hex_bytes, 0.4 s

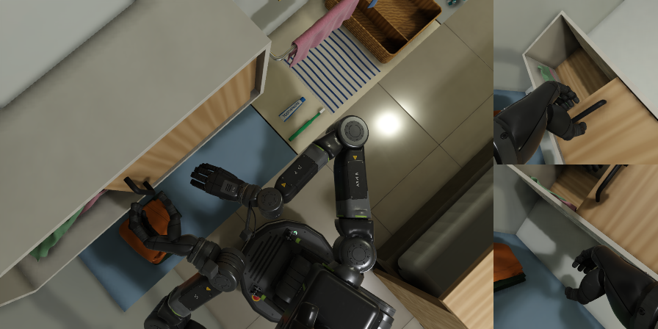R -126 955 60, -55 81 22, -75 -59 30, 44, tips 14 17 124, 21 76 125, 4 76 125, -13 77 122, -28 80 110. L -210 705 1, -38 1 93, 93 1 38, 43, tips 15 -18 124, 21 -76 125, 4 -76 125, -13 -77 122, -27 -78 109. Base. Camera 1179, 0 99 12, 100 0 0

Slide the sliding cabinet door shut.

8008008008008008008AC8008008008008008008008008008008008008008008007FC8098478138157E58CA800800800800800800800800800800800800800800800800800800
